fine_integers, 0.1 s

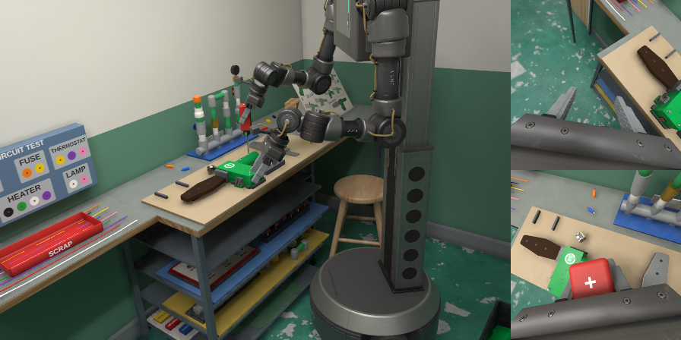R 505 -170 225, 50 -7 -86, -14 -99 0, 42. L 479 291 186, 58 0 -82, 0 -100 0, 70. Base. Camera 488 1610 797, -1 -91 -41, -100 4 -8
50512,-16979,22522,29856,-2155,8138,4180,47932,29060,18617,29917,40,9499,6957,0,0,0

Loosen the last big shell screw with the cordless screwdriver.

50639,-16909,21582,29943,-1891,8009,3169,48105,29053,18546,29927,41,9468,6957,0,0,1
